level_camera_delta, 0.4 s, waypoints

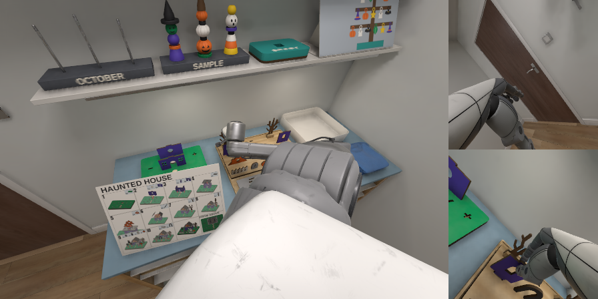R 30 654 652, 17 98 14, -34 -8 94, 0, tips 17 43 133, 18 58 135, 7 47 77, -11 43 68. L -585 528 -133, -39 89 24, 75 46 -47, 104, tips 9 10 133, 25 -112 135, 6 -113 135, -11 -113 131. Base. Head -58 47. Camera 1570, 0 73 68, 100 0 0

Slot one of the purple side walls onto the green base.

R445446472501483499500t503530486i506470484m500500496r500501495 L500500500 B500500500
